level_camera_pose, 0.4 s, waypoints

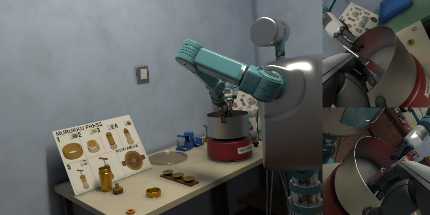R 347 320 1767, 0 100 0, -33 0 -95, 23, tips 15 26 124, 23 65 125, 4 65 125. L 280 329 1578, 0 100 0, -32 0 -95, 12, tips 17 -27 107, 17 -66 107, 6 -43 67. Base. Camera 528, -1 14 99, 100 10 0
R587580692500600500467500405023t500500500i500500500m500500500 L570582644500600500468500405012t500500500i500500500m500500500 B500500500

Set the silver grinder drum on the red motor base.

R587580692500600499467500405022t500501500i499501500 L570583644500600499468499405011t500499499m499499512
